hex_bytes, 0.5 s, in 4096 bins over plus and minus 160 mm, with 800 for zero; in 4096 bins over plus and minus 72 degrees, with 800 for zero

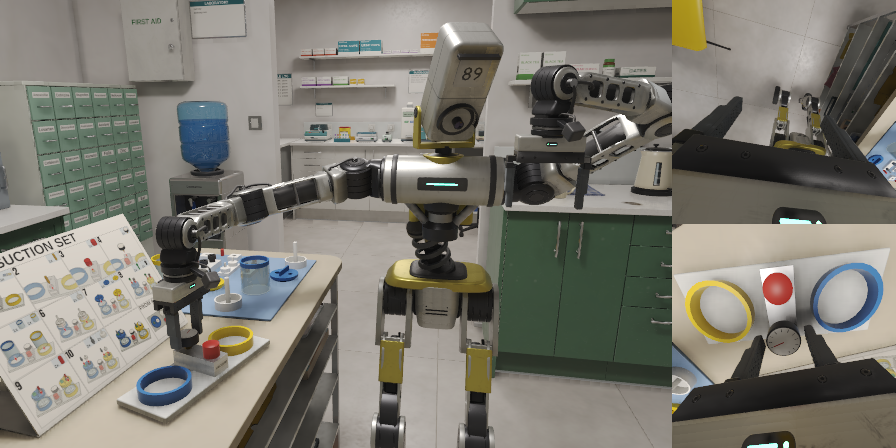R -299 445 860, 0 100 0, -34 0 -94, 56. L 381 188 870, 0 100 0, -98 0 21, 110. Base. Camera 520, 0 25 97, 100 1 0

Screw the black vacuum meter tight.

8008008007FC7FC1C97EC800800800800800800000800800800
